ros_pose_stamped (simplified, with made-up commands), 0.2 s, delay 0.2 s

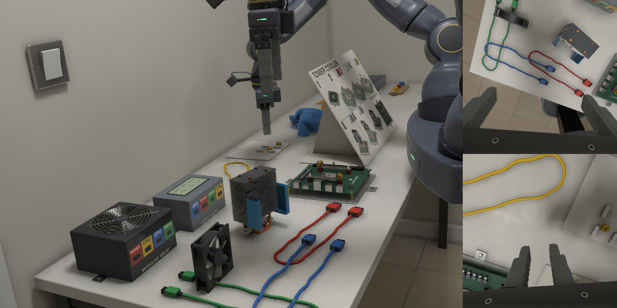R 539 -201 114, 0 0 -100, 17 -98 0, 24. L 444 303 342, 0 0 -100, 0 -100 0, 110. Base. Camera 320 1186 500, 22 -93 -31, -98 -20 -10
right_pose: {position: {x: 0.5393, y: -0.2013, z: 0.1138}, orientation: {x: 0.996, y: 0.087, z: 0.002, w: 0.000}}
right_gripper: {position: 0.0240}
left_pose: {position: {x: 0.4438, y: 0.3028, z: 0.3424}, orientation: {x: 1.000, y: 0.000, z: -0.001, w: 0.000}}
left_gripper: {position: 0.1100}
base: {forward: 0.0000, left: 0.0000, turn_left: 0.000}

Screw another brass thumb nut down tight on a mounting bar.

right_pose: {position: {x: 0.5518, y: -0.3021, z: 0.0737}, orientation: {x: 0.866, y: 0.500, z: 0.004, w: -0.001}}
left_pose: {position: {x: 0.4435, y: 0.3023, z: 0.3427}, orientation: {x: 1.000, y: 0.000, z: -0.001, w: 0.000}}
base: {forward: -0.0001, left: 0.0001, turn_left: 0.000}
